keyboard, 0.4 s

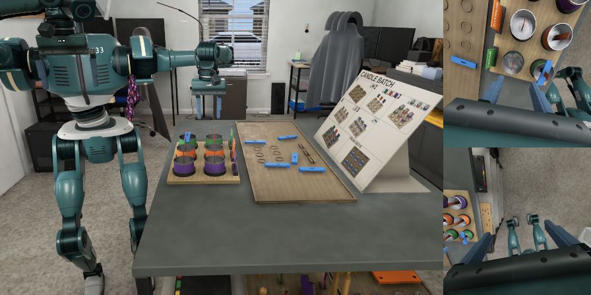R -395 155 814, 0 100 0, -95 0 -31, 110. L -43 302 1024, 0 100 0, -100 0 -8, 55. Base. Camera 430, 0 38 92, 100 0 0

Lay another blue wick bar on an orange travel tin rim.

L> d93 f4 w26 q5 z33
